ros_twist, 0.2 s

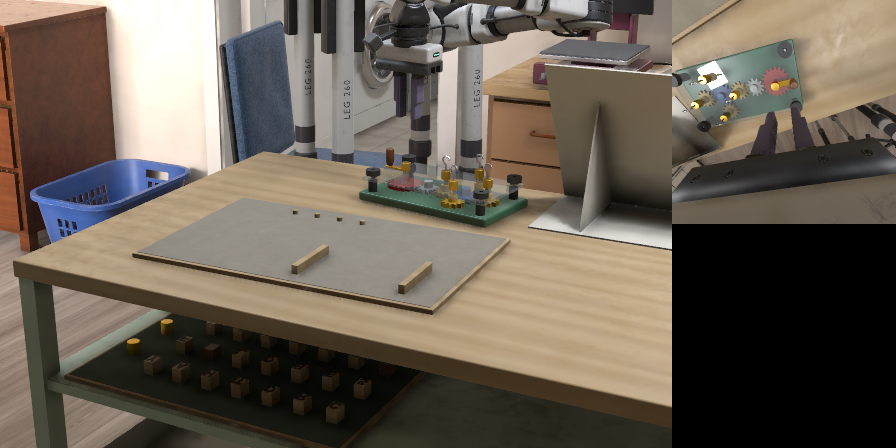R 561 -199 151, 0 0 -100, -85 -52 0, 21. Base. Camera 2338 -992 604, -89 33 -32, 35 94 -1

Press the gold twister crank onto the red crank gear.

twist: {linear: {x: -0.114, y: 0.073, z: 0.064}, angular: {x: 0.00, y: 0.00, z: 0.00}}
gripper: {position: 0.040}
cmd_vel: {linear: {x: 0.000, y: 0.000}, angular: {z: 0.00}}
